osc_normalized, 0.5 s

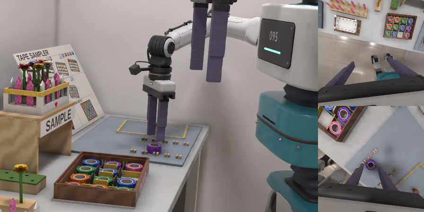R 351 -333 64, 0 0 -100, 28 -96 0, 57. L 345 188 336, 0 0 -100, 0 -100 0, 128. Camera 557 1064 458, -15 -97 -21, -99 14 6

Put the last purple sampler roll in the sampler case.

[0.008, 0.007, -0.105, 0.001, 0.000, -0.014, 0.12, 0.000, 0.000, 0.000, 0.000, 0.000, 0.000, -1.00]
